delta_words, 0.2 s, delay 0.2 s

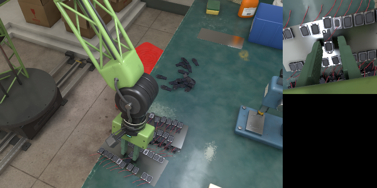R -34 686 338, -11 98 -19, -88 0 48, 29. Base. Camera 695, 0 76 65, 100 0 0

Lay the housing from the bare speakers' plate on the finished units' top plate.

R left 1 up 2 near 4 tipnear 15 tipleft 8 B500500500
